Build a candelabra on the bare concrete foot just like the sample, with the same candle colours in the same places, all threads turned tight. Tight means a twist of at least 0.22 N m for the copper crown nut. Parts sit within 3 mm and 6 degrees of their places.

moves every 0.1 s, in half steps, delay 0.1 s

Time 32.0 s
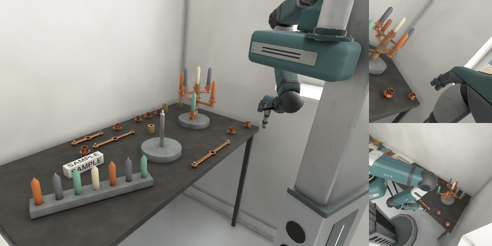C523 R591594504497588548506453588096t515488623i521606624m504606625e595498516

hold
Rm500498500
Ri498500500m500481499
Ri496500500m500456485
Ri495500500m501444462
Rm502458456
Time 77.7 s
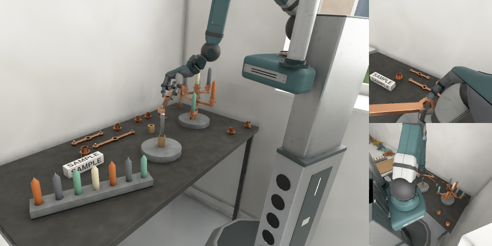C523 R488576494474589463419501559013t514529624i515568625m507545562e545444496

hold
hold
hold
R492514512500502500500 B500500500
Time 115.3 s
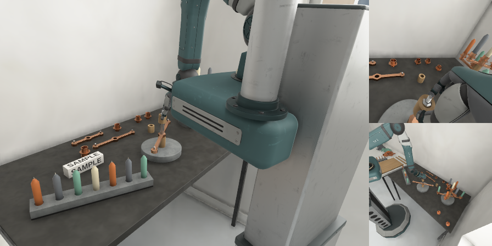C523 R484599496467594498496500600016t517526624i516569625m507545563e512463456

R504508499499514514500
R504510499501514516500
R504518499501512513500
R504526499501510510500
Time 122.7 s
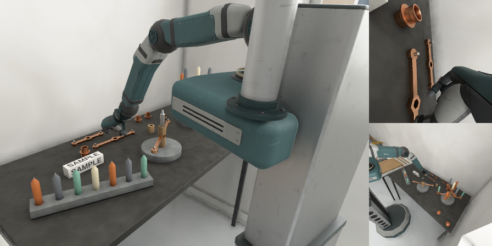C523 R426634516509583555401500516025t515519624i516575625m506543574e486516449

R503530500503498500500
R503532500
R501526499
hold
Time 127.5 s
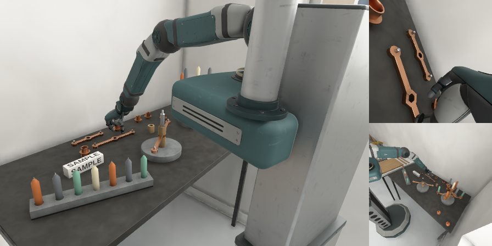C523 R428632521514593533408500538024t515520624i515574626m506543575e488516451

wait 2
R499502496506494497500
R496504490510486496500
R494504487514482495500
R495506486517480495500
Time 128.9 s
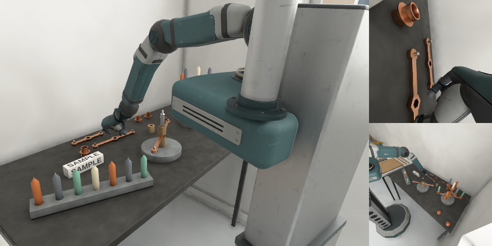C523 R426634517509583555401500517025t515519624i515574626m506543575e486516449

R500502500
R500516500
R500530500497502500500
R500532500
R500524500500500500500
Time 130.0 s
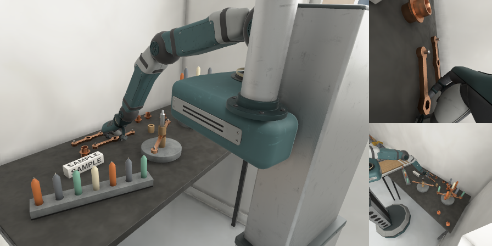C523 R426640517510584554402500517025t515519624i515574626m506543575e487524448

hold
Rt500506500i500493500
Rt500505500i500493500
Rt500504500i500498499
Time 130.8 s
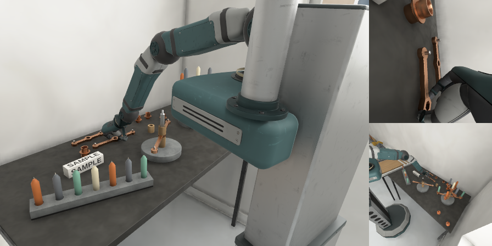C523 R426640517509583555401500517013t515527624i515568625m506543574e487524448

Rt501513496i502484496m500500497
Rt501508498i501490498m500500497
Rm500500497
Rt501509498m500500497
Rm500500497
hold
Rm500500497
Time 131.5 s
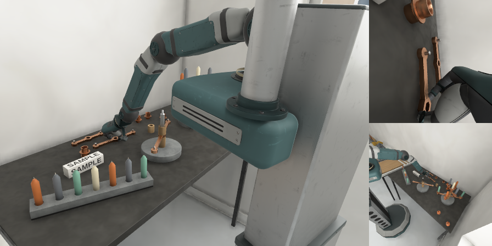C523 R426640517509583555401500517014t515526624i515566625m507543567e487524448

hold
hold
Rt501510498m500501498
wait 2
Rt501505499i501495499
Rt500500499i500499500m500499501
Rt500498500i500502500
Rt500496500i500504500
Ri500504500
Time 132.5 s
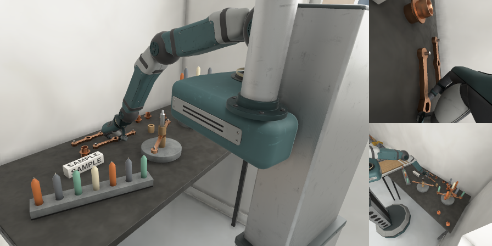C523 R426640517509583555401500517017t515524624i515568626m507543564e487524448

hold
Ri500502500m500500504
Rm500500506
Rm500500506
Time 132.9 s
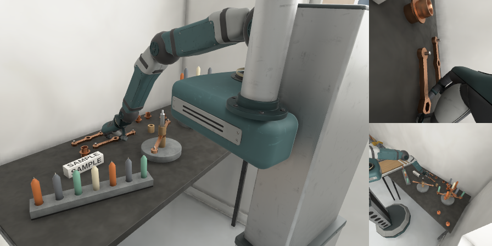C523 R426640517509583555401500517021t515522624i515571626m507543566e487524448

Rm499500506
hold
hold
Rt500505500i500494500m500501502
hold
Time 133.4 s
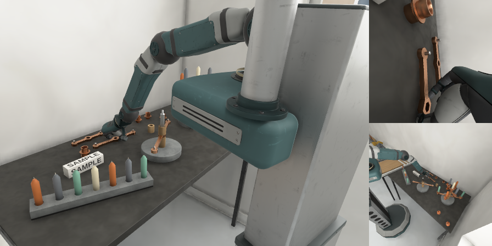C523 R426640517509583555401500517021t515521624i515572626m506543573e487524448

Ri500494499
Rt500499500i500493499
Rt500503500i500495499
Rt501511497i502488497m500500497
R501500499t502519495i503483495
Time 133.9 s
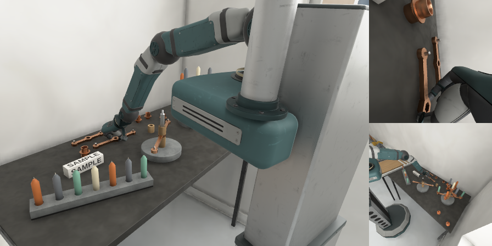C523 R426640517509583555401500517016t515524624i515566625m506544574e487524448

Rt502520494i503481494m500500497
Ri503481494m500500497
Rm500500497
Rm500500497
Rm500500497
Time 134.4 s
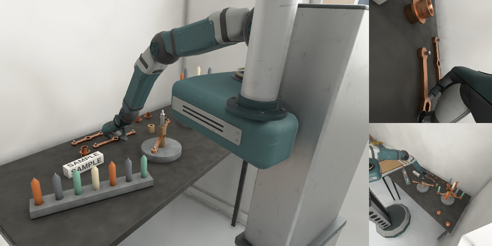C523 R426640517509583555401500517014t515526624i516565625m506544569e487524448

hold
R501490504497502500500m500500497
R502472509490510501500
R503460516483518505500m500500497
R506462519478524506500
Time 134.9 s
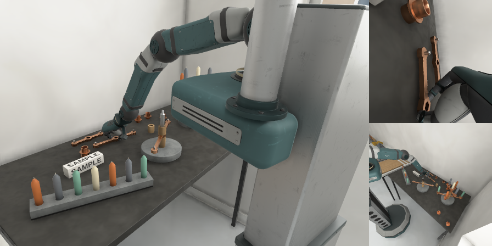C523 R426639517510585552402500519014t516526624i516565625m506544566e487522449

R509470522476526506500
R507474523475528509500m500501498
R507476523477530510500
R507478520480530510500
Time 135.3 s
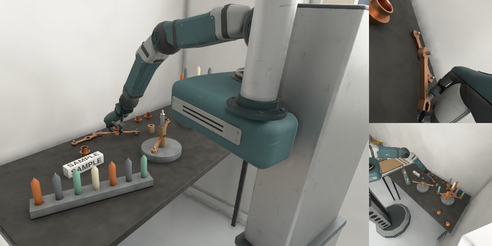C523 R428633521514593535407500537014t516526624i516565625m506544563e488517451

R509478519480530510500
R509480519481530512500
R509482519482532513500
R509484516482532513500
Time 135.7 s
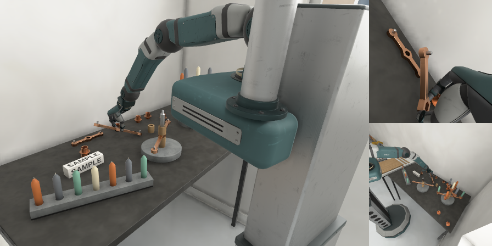C523 R429629524512598517418500557014t516526624i516565625m506545562e490516453

R506490513484532515500
R505500509485530516500
R505508506486530515500
R507510502486530518500
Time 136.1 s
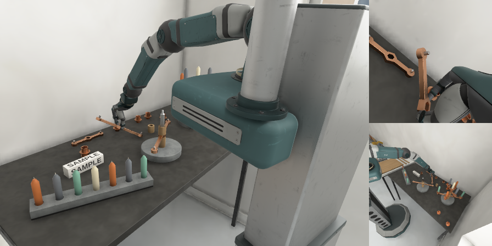C523 R430628526503600503433500574014t516526624i516565625m506545562e492516454

R506512500488532519500
R504510502488532519500
R504512502489530521500
R504512502492530521500
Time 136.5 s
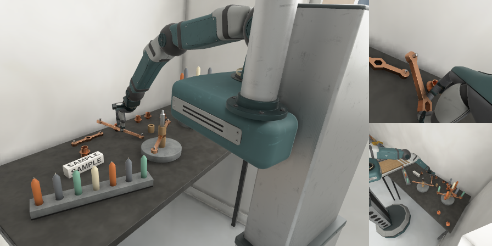C523 R431631526490599494451500587014t514527624i516566625m506545562e493519455

R507514499492530521500
R507514499492530524500
R506514500493530525500
R506516500494528527500
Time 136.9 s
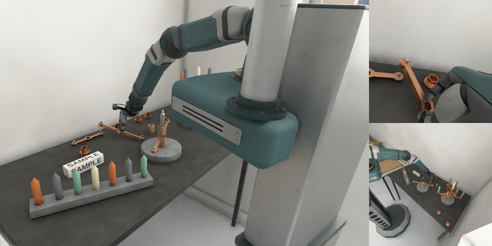C523 R431634526473596492472500596014t514527624i516566625m506545562e494521455

R506516497496526525500
R506516497496524525500t505518495
R504514499499522525500
R504514499499518523500
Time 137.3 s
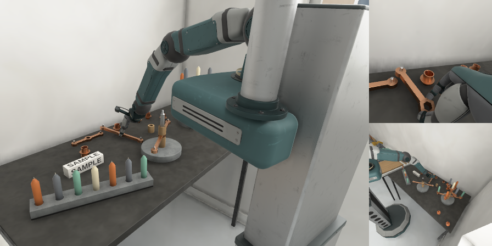C523 R431637526454589496491500600014t514527624i516566625m506545562e495524455

R504510499500514518500
R503506500501510516500
R501504499501506510500
R500500500
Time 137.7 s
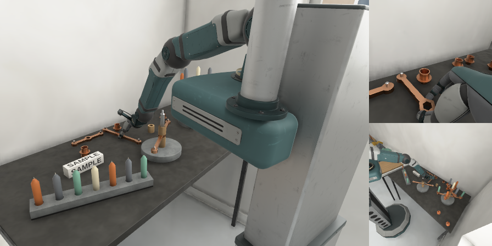C523 R431640526442581501502500600014t515526624i516566625m506545562e496529454

hold
hold
R501500499t501510498i501490498
Rt499500500i500500501
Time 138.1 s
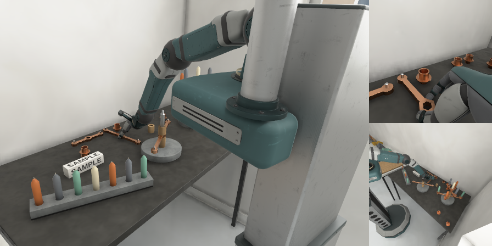C523 R431640526441580502503499600014t516526624i516566625m506545562e496529454

Rt500498500i500502500
Rt500496500i500504500
R500500500t500494500i500508499m500499503
Rt500494500m500499506
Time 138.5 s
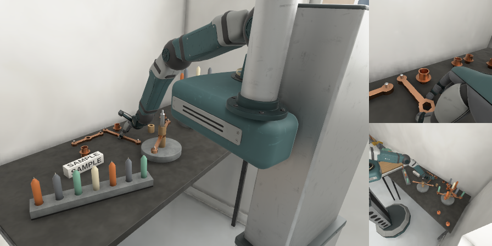C523 R431640526441580502503499600019t515523624i515569626m506545562e496529454

Rt500497500
Ri500501500m500500506
Rm500500506
Rm500500505
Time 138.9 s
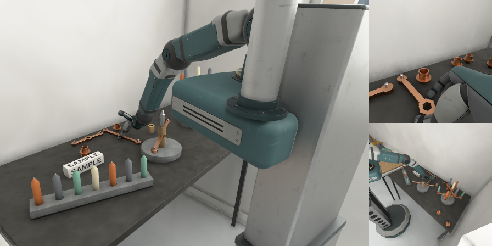C523 R431640526441580502503499600026t515519624i515575625m506544569e496529454

Rm500500504
hold
hold
R500500500499498496500
R500500500499496493500
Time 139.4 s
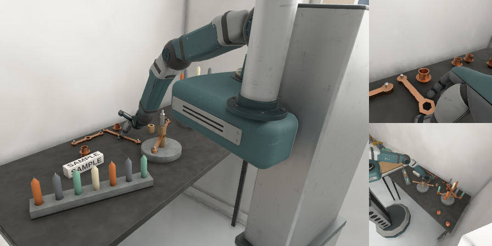C523 R431640526441580502503499600025t515519624i515574625m506544574e496529454

R500498500499494493500
R501498499500494492500
R499500499500494492500
R499500499500494492500
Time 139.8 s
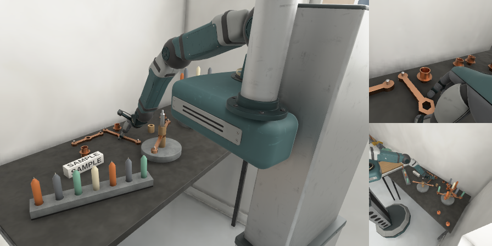C523 R432640526446584499498500600025t515519624i515574625m506544574e496528454

R499500499500494492500
R500498500500494492500
R500500500
hold
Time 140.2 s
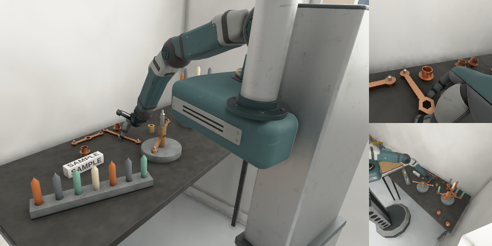C523 R432640526450587497494500600025t515519624i515574625m506544574e496528454

hold
Rt500505500i500495500
hold
Ri500495500
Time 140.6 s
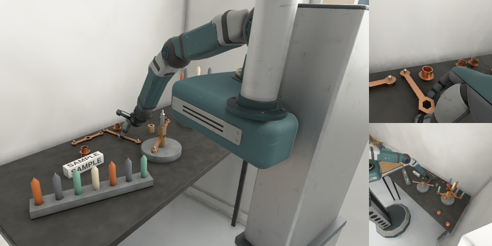C523 R432640526451587497494500600022t515521624i515572625m506544574e496528454

Rt500504500i500495500
Ri500495500
Rt500504500i500499500
Rt500504500
Rt500503500i500494499
Rt500509498i501486497m500500497
Rt501516495i503479494
Rt501518494i503479493m500500497
Rt501520494i503479493m500500497
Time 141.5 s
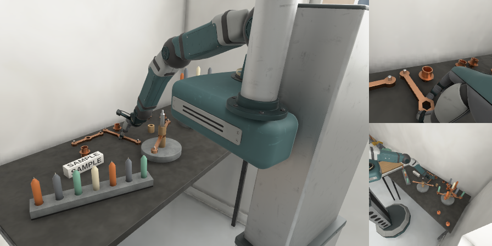C523 R432640526451587497494500600014t515526624i515567626m507544573e496528454

Rm500500497
Rt502520494m500500497
Rm500500497
R501494499
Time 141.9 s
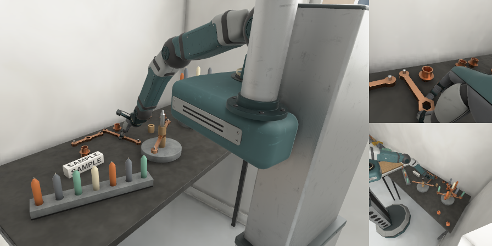C523 R432640526451587497494500600013t515526624i515566625m507544569e496528454

R506466497m500500497
R512430495
R519402491500502500500m500500497
R528390486
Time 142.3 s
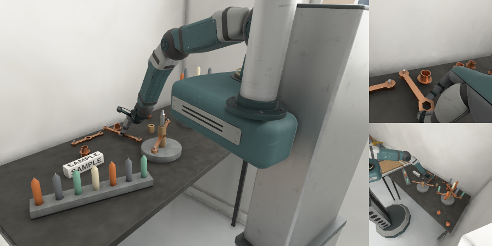C523 R433634525451587497494500600013t515526624i515566625m507544566e495519456

R530386486500502500500
R530386486500502500500m500501499
R531388483499502499500
R531388483499502499500
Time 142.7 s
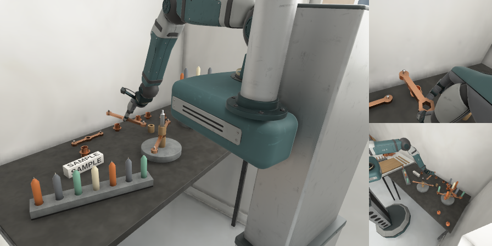C523 R439612522451587498496499600013t515527624i515566625m507544564e496492457

R532390482500504500500
R538394479499504501500
R554408473500506500500
R570424464500506500500
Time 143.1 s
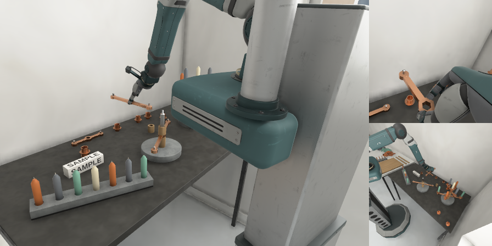C523 R446590519451587499498500600014t515527624i515566625m507545563e501469453

R586454455499508499500
R593482451499510499500
R596506451499512501500
R593516454500512500500
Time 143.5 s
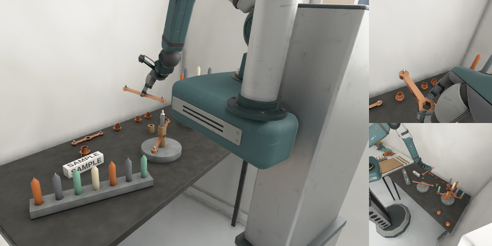C523 R463580510451587502504500600014t515527624i515566625m507545563e509455449

R584522459500512500500
R573524464500510500500
R557522470499508499500
R544516480499506499500
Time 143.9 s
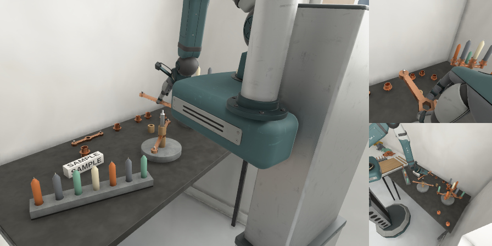C523 R481584501451587507513500599014t515527624i515566625m507545563e514454451

R525508489500504500500
hold
hold
hold
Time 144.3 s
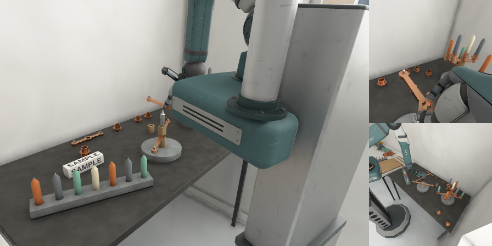C523 R486586498451587508516500599014t515527624i515566625m507545563e516455453

R488506492499496499500
R477514486499490496500
R479522489
R492522497
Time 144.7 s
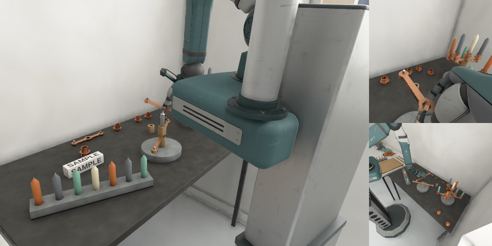C523 R484588497452588506512500599014t515527624i515566625m507545563e514457453

R499514499
hold
hold
hold
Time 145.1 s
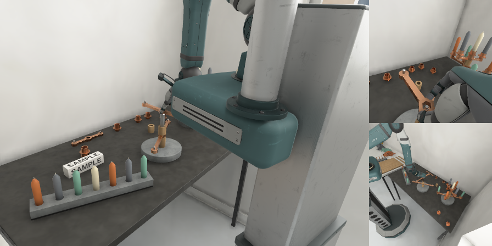C523 R483592497453588505511500599014t515527624i515566625m507545563e513460454

R501498499
R501500499
R501502499
R501506499
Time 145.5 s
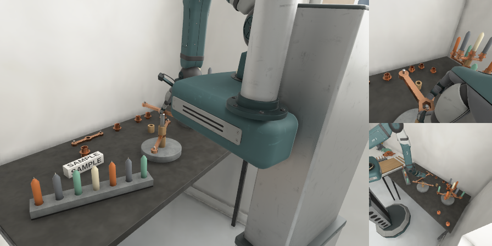C523 R483592496453588505511500599014t515527624i515566625m507545563e513460455

R501508499
R500508500
R500508500
R500508500
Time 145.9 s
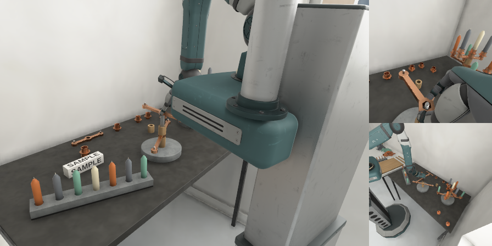C523 R483594496453588505511500599014t515527624i515566625m507545563e512462455

hold
hold
hold
R500520500
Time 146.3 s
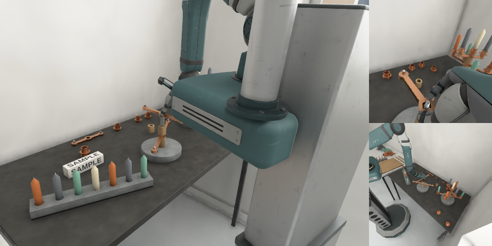C523 R483595496453588505511500599014t514527624i515566625m507545563e512463456

R500542500
R500550500
R500542500t504520494i503480494
R501530499
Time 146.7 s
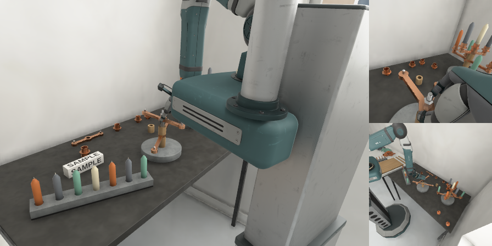C523 R483602496453588505511500599014t514527624i515566625m507545563e510470459

R501522499
R500512500
hold
hold
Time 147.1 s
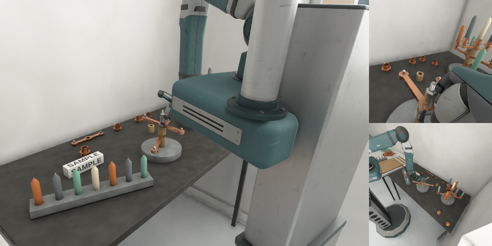C523 R483607496453588505511500599014t515527624i515566626m507545563e509475461

R500502500t503515496i503485496
Rt501505499i501495499
Rt500499500i500501500
Rt500497500i500503500
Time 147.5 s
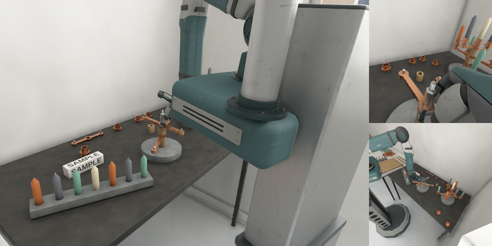C523 R483608496453588505511500599014t515526624i515566626m507545563e509475461

R499500499t500495500i500505500
Rt500492500i500509499m500499505
Rt500495500i500507499m500498507
Ri500503500m500498508
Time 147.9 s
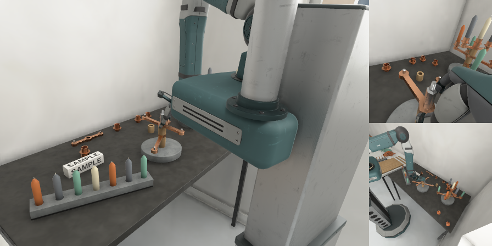C523 R483608496453588505511500599022t515521624i515572626m507545564e509475461

Rm499500506
Rm499501504
hold
Rt500501500m500500502
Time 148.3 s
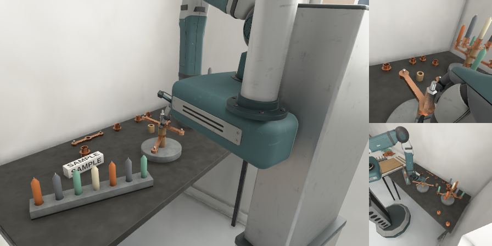C523 R483608496453588505511500599026t515518624i515575626m506543573e509475461

hold
R503496500t500498500i500502500
R520474498500504500500
R539446495500508500500
R539418495500508500500
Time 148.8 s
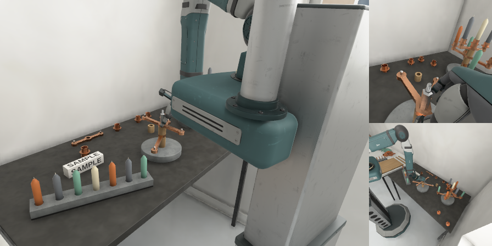C523 R484606496453588506512500599027t515518624i515576626m506543574e510473461

R524406503
R497418532500500497500
R475440565
R463466590499498496500
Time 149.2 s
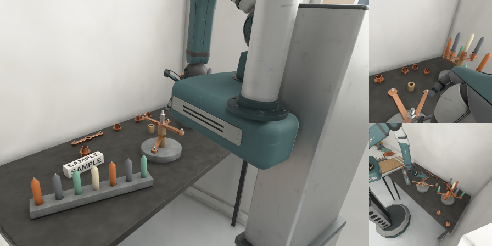C523 R489587500454588507515500599028t515517624i515577626m506543574e517456454

R458486600499496496500
R456504601499496496500
R457516598499496496500
R460538593502496496500
